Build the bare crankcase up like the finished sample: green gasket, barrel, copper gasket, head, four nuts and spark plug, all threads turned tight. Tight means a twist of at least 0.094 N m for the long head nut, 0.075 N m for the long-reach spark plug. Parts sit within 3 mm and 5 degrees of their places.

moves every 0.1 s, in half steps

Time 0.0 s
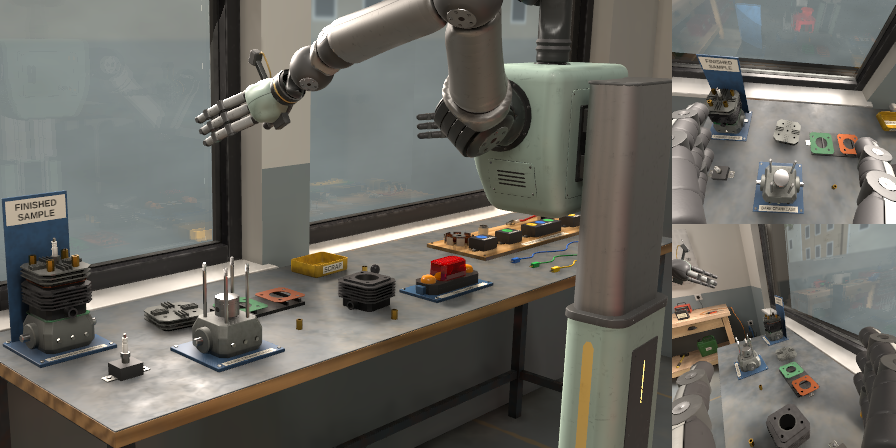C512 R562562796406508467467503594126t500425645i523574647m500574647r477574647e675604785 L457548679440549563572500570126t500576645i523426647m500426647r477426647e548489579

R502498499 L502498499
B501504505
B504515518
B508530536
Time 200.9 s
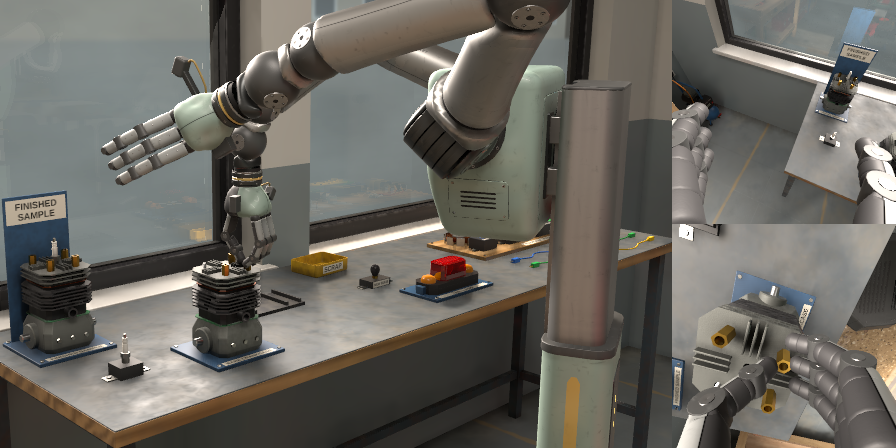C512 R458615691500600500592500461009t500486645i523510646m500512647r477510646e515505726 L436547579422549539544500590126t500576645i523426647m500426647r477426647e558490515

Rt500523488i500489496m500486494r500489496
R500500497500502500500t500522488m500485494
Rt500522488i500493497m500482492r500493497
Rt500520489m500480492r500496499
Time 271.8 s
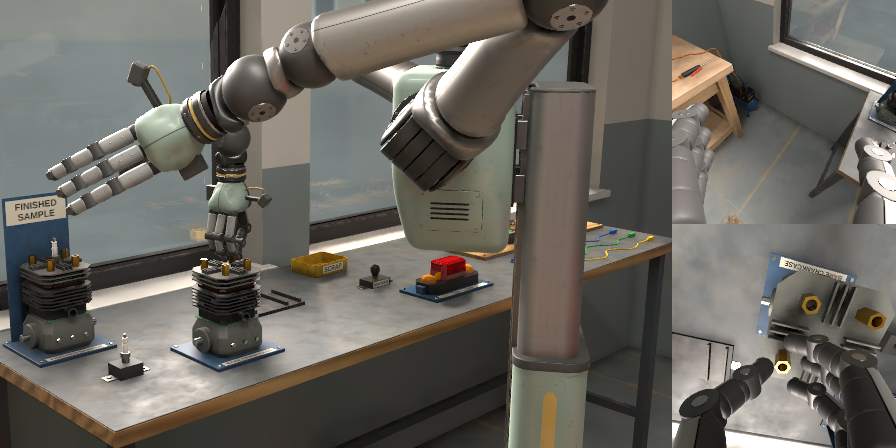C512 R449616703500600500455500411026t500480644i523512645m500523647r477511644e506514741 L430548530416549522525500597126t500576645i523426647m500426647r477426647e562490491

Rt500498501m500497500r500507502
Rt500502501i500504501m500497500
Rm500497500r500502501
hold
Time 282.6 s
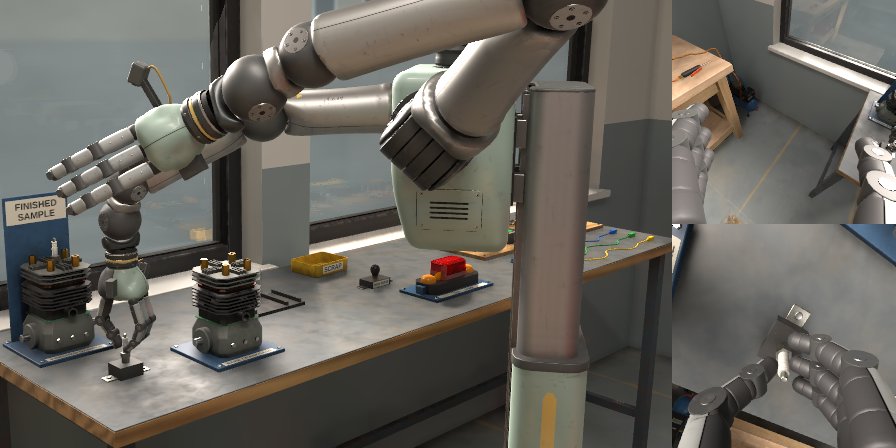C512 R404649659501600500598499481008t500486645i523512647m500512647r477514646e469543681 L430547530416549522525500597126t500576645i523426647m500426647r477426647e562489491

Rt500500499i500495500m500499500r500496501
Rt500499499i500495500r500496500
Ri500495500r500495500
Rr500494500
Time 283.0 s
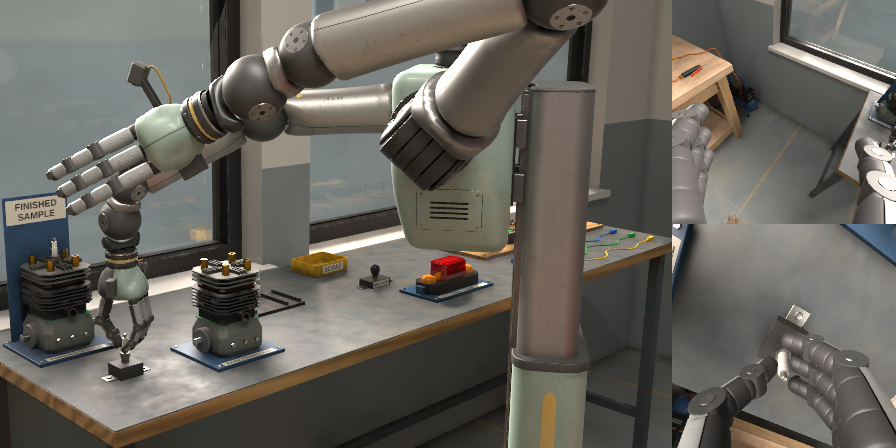C512 R404649659501600500598499481009t500485645i523507647m500512647r477509647e469543681 L430547530416549522525500597126t500576645i523426647m500426647r477426647e562489491

Rt500501500i500499500m500498499r500499500
Rt500504499i500499499m500496499r500500499
Rm500497499
Rt500504499m500496499
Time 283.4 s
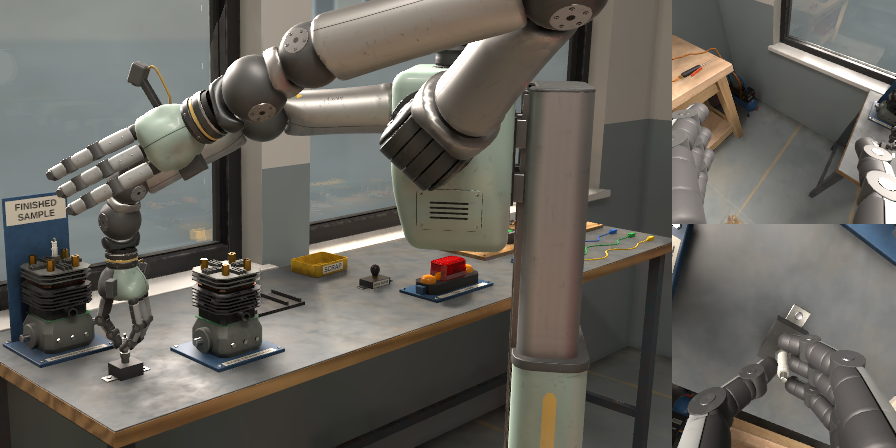C512 R404649659501600500598499481008t500486645i523504646m500511647r477507646e469543681 L430548530416549522525500597126t500576645i523426647m500426647r477426647e562489491

hold
hold
R506478498
R507458499500498503500
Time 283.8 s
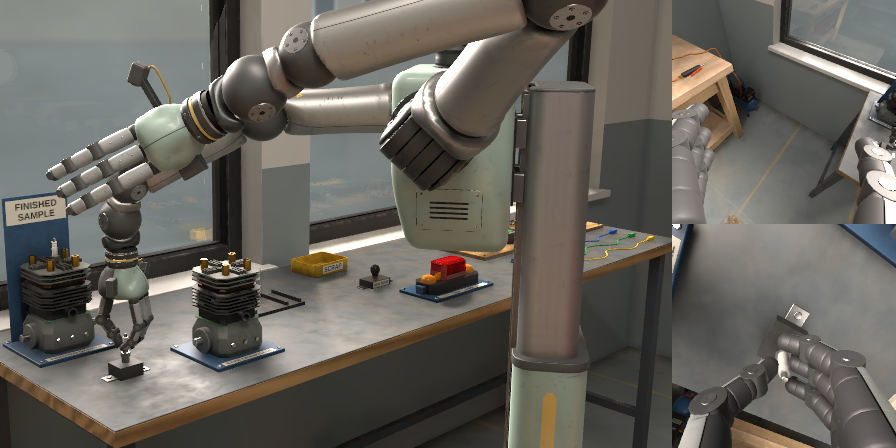C512 R404647659501600500598499481007t500487645i523504646m500512647r477507646e469541682 L430548530416549522525500597126t500576645i523426647m500426647r477426647e562489491

R508440504499492508500
R515434506500482516500
R522432508501468527500e524458594
R527438512503456536500e537474614
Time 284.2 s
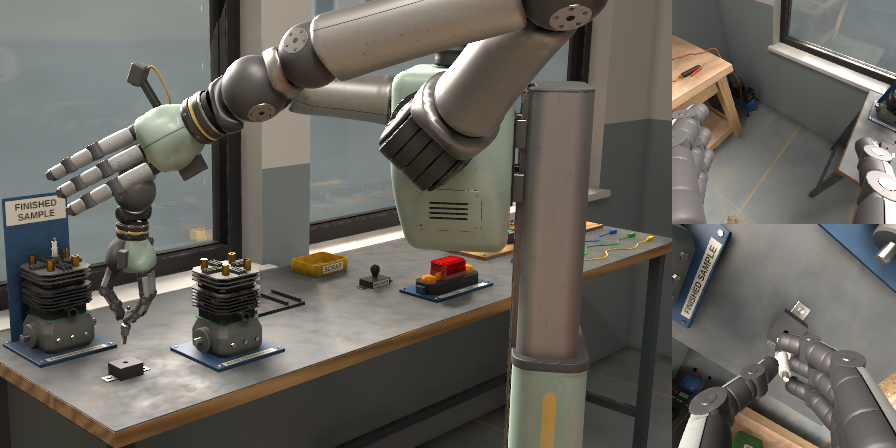C512 R406634661488599499599512495007t500487645i523504646m500512647r477507646e472530698 L430548530416549522525500597126t500576645i523426647m500426647r477426647e562490491

R531442516507450541500e545472607
R538442518514444543500
R541446519522438537500
R543448522528434529500
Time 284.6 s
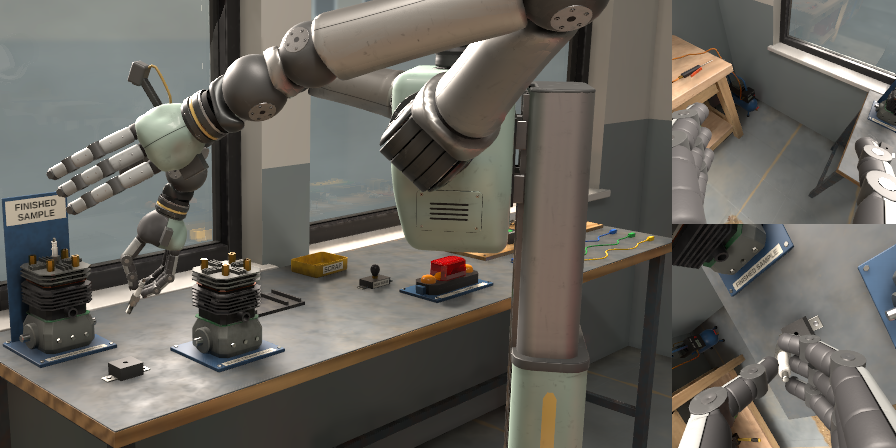C512 R412621665460592498585538536007t500487645i523504646m500512647r477507646e483521718 L430547530416549522525500597126t500576645i523426647m500426647r477426647e562490491

R546450525532434515500
R545454528537434504500
R544458529538434500500
R548460531539432497500
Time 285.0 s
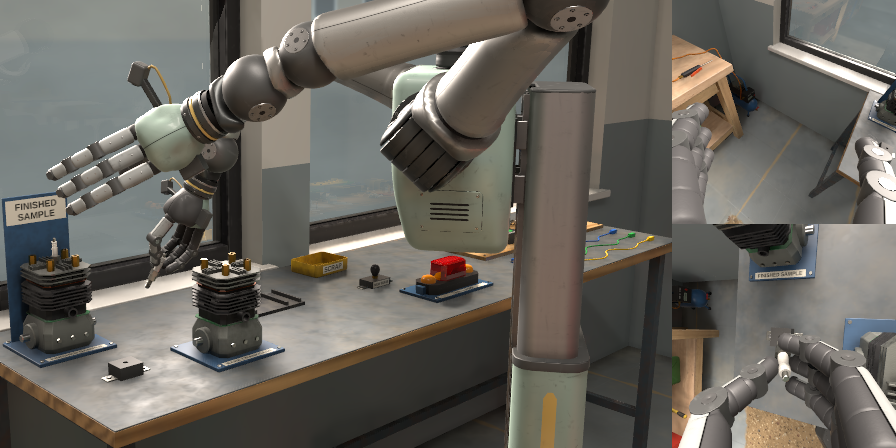C512 R421611672454589499552528580007t500487645i523504646m500512647r477507646e492511726 L430547530416549522525500597126t500576645i523426647m500426647r477426647e562490491

R549460533537432496500e541476532
R549462533537434491500e539484533
R549464535533436484500e535478521
R547468534529438472500
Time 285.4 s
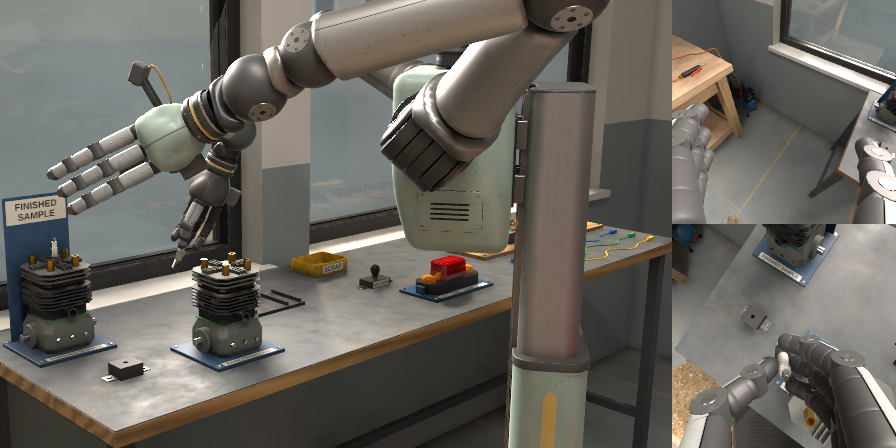C512 R431603680460592501507502600007t500487645i523504646m500512647r477507646e501504732 L430547530416549522525500597126t500576645i523426647m500426647r477426647e562490491

R550472537523438461500
R553476537517440453500
R553486537509448457500
R550502537503460465500
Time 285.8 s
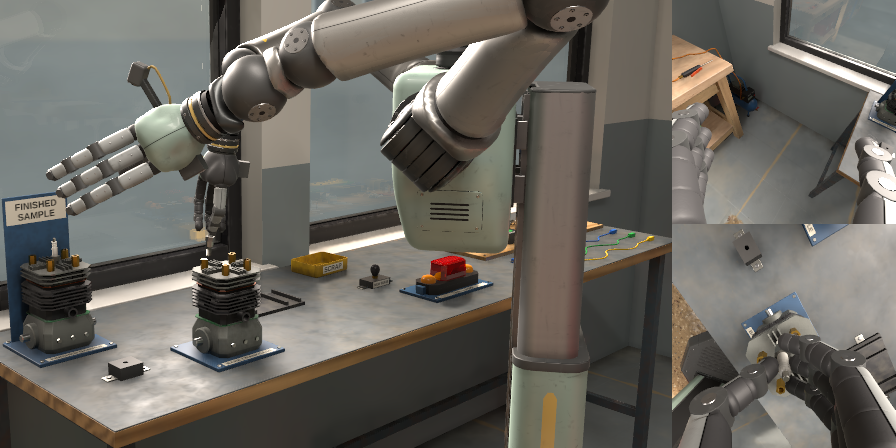C512 R443598688488599501463495593007t500487645i523504646m500512647r477507646e505499732 L430548530416549522525500597126t500576645i523426647m500426647r477426647e562490491

R538518528500476474500
R521530514500490487500
R510526503
R503512498
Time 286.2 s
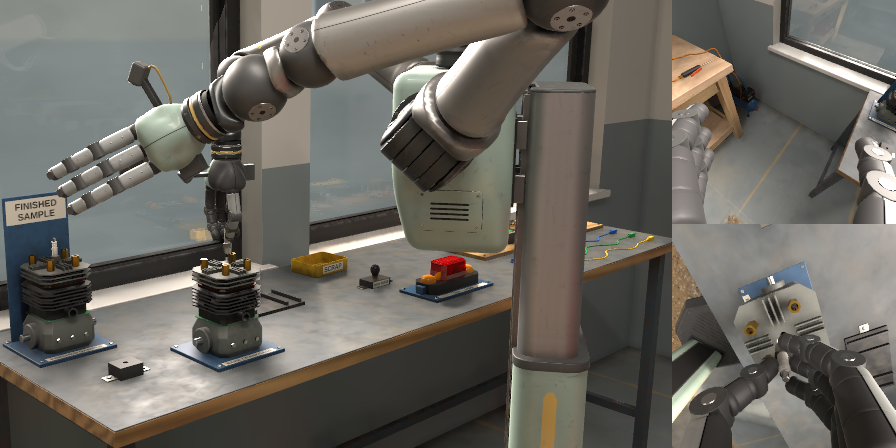C512 R448603693500600500452500588007t500487645i523504646m500512647r477507646e504501733 L430547530416549522525500597126t500576645i523426647m500426647r477426647e562490491

hold
hold
hold
hold
hold
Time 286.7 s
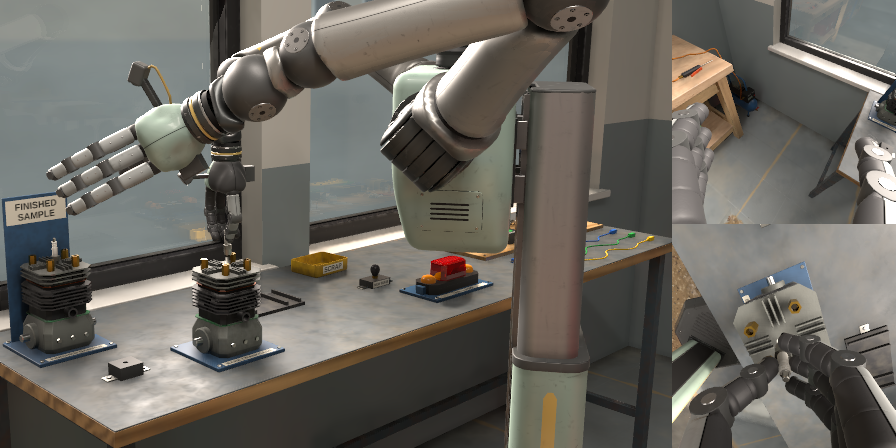C512 R448603693500600500452500588007t500487645i523504646m500512647r477507646e504501733 L430547530416549522525500597126t500576645i523426647m500426647r477426647e562490491

R501498494
hold
hold
hold
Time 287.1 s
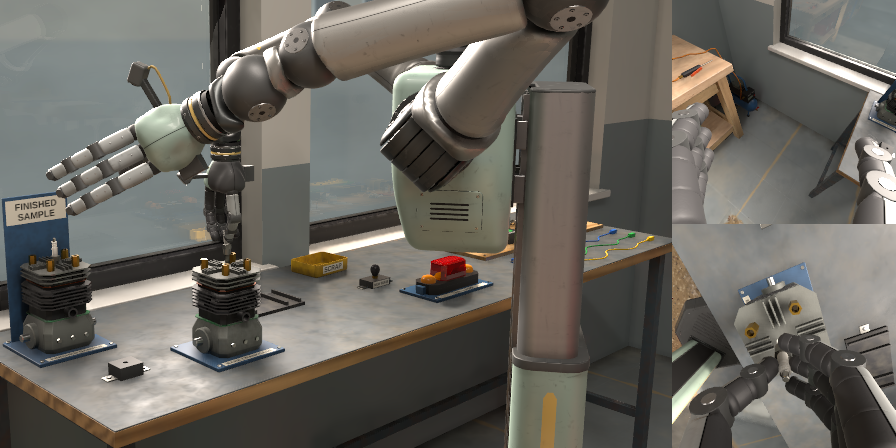C512 R448603692500600500452500588007t500487645i523504646m500512647r477507646e504501733 L430548530416549522525500597126t500576645i523426647m500426647r477426647e562490491

R500508503
R497514505
R498512504
R500506500
